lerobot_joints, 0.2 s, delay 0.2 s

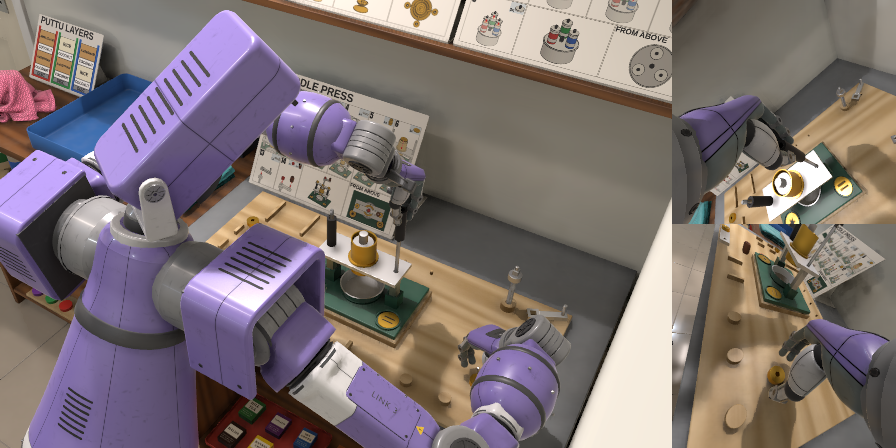R joints 19 60 1 89 93 -70 -63, 407 -401 49, 0 0 -100, 56 83 0, 53, tips 15 13 125, 24 81 126, 7 81 125, -10 40 66. L joints 121 -6 -91 82 64 -85 81, 491 -181 279, -1 2 -100, -99 14 1, 11, tips 15 -30 125, 23 -55 126, 6 -57 126, -10 -43 56. Torso joints 471. Base. Camera -414 -585 1100, 65 39 -65, 52 -85 1
{"right_j1.pos": 19.0, "right_j2.pos": 60.3, "right_j3.pos": 1.2, "right_j4.pos": 89.3, "right_j5.pos": 93.0, "right_j6.pos": -69.9, "right_j7.pos": -63.3, "right_grip.pos": 55, "right_thumb_x.pos": 14.7, "right_thumb_y.pos": 12.9, "right_thumb_z.pos": 124.8, "right_index_x.pos": 24.1, "right_index_y.pos": 80.6, "right_index_z.pos": 125.7, "right_middle_x.pos": 6.6, "right_middle_y.pos": 80.6, "right_middle_z.pos": 125.5, "right_ring_x.pos": -9.8, "right_ring_y.pos": 40.5, "right_ring_z.pos": 65.8, "left_j1.pos": 120.8, "left_j2.pos": -6.2, "left_j3.pos": -90.6, "left_j4.pos": 81.9, "left_j5.pos": 64.0, "left_j6.pos": -85.1, "left_j7.pos": 81.5, "left_grip.pos": 12, "left_thumb_x.pos": 15.2, "left_thumb_y.pos": -29.9, "left_thumb_z.pos": 124.8, "left_index_x.pos": 23.4, "left_index_y.pos": -55.0, "left_index_z.pos": 125.9, "left_middle_x.pos": 6.1, "left_middle_y.pos": -57.1, "left_middle_z.pos": 126.0, "left_ring_x.pos": -10.0, "left_ring_y.pos": -42.6, "left_ring_z.pos": 55.9, "t1.pos": 471.3, "forward.pos": 0.0, "left.pos": 0.0, "turn_left.pos": 0.0}

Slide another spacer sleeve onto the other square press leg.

{"right_j1.pos": 19.0, "right_j2.pos": 60.3, "right_j3.pos": 1.2, "right_j4.pos": 89.3, "right_j5.pos": 93.0, "right_j6.pos": -69.9, "right_j7.pos": -63.3, "right_grip.pos": 54, "right_thumb_x.pos": 14.7, "right_thumb_y.pos": 13.0, "right_thumb_z.pos": 124.8, "right_index_x.pos": 24.1, "right_index_y.pos": 80.3, "right_index_z.pos": 125.6, "right_middle_x.pos": 6.6, "right_middle_y.pos": 79.9, "right_middle_z.pos": 125.4, "right_ring_x.pos": -9.8, "right_ring_y.pos": 40.9, "right_ring_z.pos": 65.5, "left_j1.pos": 120.3, "left_j2.pos": -6.2, "left_j3.pos": -91.0, "left_j4.pos": 82.1, "left_j5.pos": 63.4, "left_j6.pos": -84.8, "left_j7.pos": 81.8, "left_grip.pos": 0, "left_thumb_x.pos": 16.1, "left_thumb_y.pos": -44.5, "left_thumb_z.pos": 120.7, "left_index_x.pos": 22.3, "left_index_y.pos": -49.1, "left_index_z.pos": 123.7, "left_middle_x.pos": 5.8, "left_middle_y.pos": -47.7, "left_middle_z.pos": 121.6, "left_ring_x.pos": -10.0, "left_ring_y.pos": -43.5, "left_ring_z.pos": 56.0, "t1.pos": 471.3, "forward.pos": 0.0, "left.pos": 0.1, "turn_left.pos": 0.0}
